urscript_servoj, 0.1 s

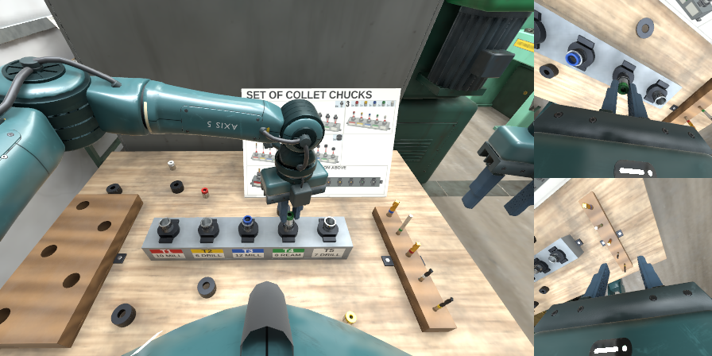R joints 108 82 -91 122 -79 103 -125, 341 -358 231, 0 -1 -100, -25 -97 1, 50. L joints 97 7 -101 93 -83 80 -79, 399 -47 124, -1 0 -100, 27 -96 0, 18. Torso joints 435. Base. Head 0 44. Camera 112 0 507, 72 0 -69, 0 -100 0
servoj([1.8883, 1.4347, -1.5933, 2.1328, -1.3795, 1.8015, -2.1740]) # right
rq_move(138) # right
servoj([1.6960, 0.1152, -1.7629, 1.6300, -1.4438, 1.3897, -1.3775]) # left
rq_move(214) # left
set_torso([0.435])
set_base([0.000, 0.000, 0.0000])
set_head([-0.0003, 0.7672])

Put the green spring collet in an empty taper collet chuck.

servoj([1.6768, 0.1116, -1.7793, 1.6299, -1.4631, 1.3725, -1.3718]) # left
rq_move(234) # left
